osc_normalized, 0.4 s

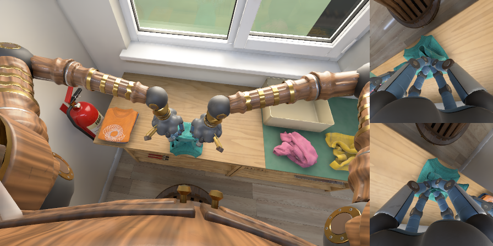R 419 -14 959, -3 15 -99, 25 96 14, 3, tips 0 -10 180, 13 -1 180, 1 13 180, -11 0 180. L 419 121 961, -4 -15 -99, -24 96 -14, 3, tips 0 7 179, 11 0 181, 0 -16 179, -9 -2 181. Base. Camera 101 11 1710, 46 7 -88, 15 -99 0

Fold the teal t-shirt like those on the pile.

[0.111, 0.001, 0.111, -0.011, -0.071, 0.379, 1.00, 0.000, 0.000, 0.000, 0.000, 0.000, 0.000, 0.000, 0.000, 0.000, 0.000, 0.000, 0.000, 0.118, 0.014, 0.115, 0.001, -0.060, -0.325, 1.00, 0.000, 0.000, 0.000, 0.000, 0.000, 0.000, 0.000, 0.000, 0.000, 0.000, 0.000, 0.000, 0.000, 0.000, 0.000]
